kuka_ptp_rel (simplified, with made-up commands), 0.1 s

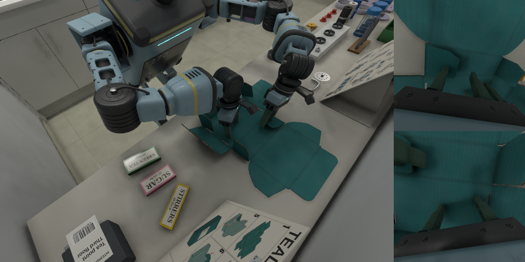R joints 130 24 -99 100 -96 77 -122, 541 -59 16, 17 6 -98, 33 -94 0, 70. L joints 126 20 -93 72 -75 71 -131, 619 37 37, -1 -36 -93, 0 -93 36, 51. Torso joints 265. Base. Camera 773 -435 595, -45 38 -81, 70 71 -5

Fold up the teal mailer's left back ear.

R: PTP_REL {A1 -0.03, A2 -0.03, A3 -0.01, A4 -0.11, A5 0.02, A6 -0.02, A7 -0.08}
R: GRIP(70.2)
L: PTP_REL {A1 -0.29, A2 0.04, A3 -0.09, A4 0.08, A5 -0.17, A6 -0.25, A7 0.00}
L: GRIP(50.3)
